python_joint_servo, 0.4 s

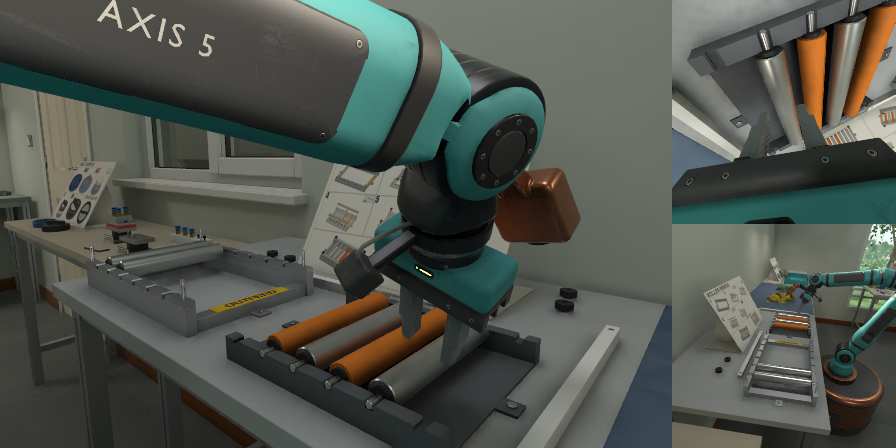R joints 33 -28 130 25 61 -19, 421 -133 67, 45 15 -88, 31 90 31, 35. Camera 14 -207 248, 91 39 -16, 39 -92 -1
arm.servo_j([0.569, -0.489, 2.270, 0.432, 1.071, -0.329])
arm.gripper.move(0.035)

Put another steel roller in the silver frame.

arm.servo_j([0.533, -0.464, 2.303, 0.436, 1.004, -0.320])
